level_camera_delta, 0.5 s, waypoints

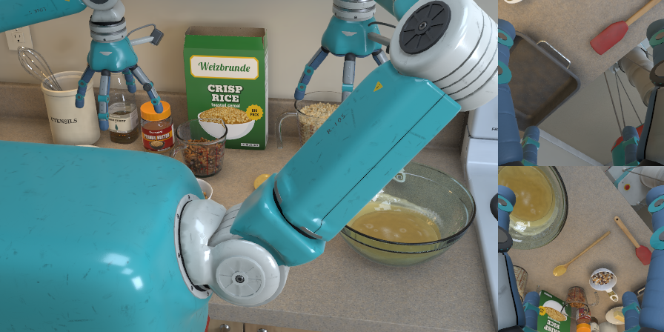R 141 426 880, 0 100 0, -99 0 17, 126, tips 0 -73 123, 72 0 123, 0 72 123, -72 0 123. L -240 507 1026, 0 100 0, 99 0 -17, 126, tips 0 73 123, 73 0 123, 0 -73 123, -73 0 123. Camera 811, -1 53 85, 100 2 0

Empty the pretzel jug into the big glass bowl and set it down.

R500565501500500500500 L500566500500500500500
